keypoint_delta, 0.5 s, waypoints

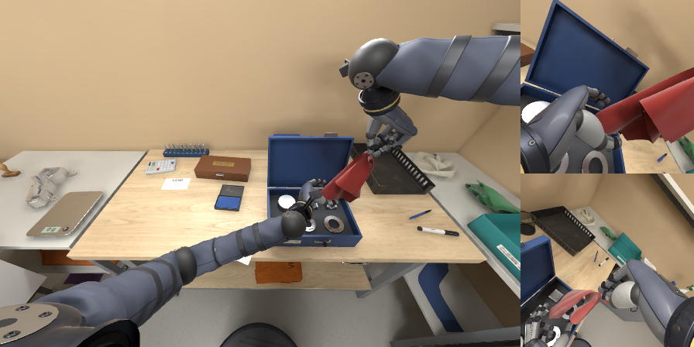R 289 264 364, 0 100 0, 99 0 14, 0, tips 15 42 124, 24 49 125, 4 48 125, -10 43 56, -22 42 51. L 236 464 394, 91 33 27, 28 1 -96, 72, tips 15 -3 124, 24 -90 126, 6 -90 126, -10 -40 66, -22 -39 59. Base. Head 10 43. Camera 1540, 0 69 73, 100 0 0

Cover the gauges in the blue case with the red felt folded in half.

R500500500495499499504499500t503525488i495487494m501489493r500500500l500500501 L503501501499501504501501495t500500500i501500501m500500500r500500500l500500500 B500500500
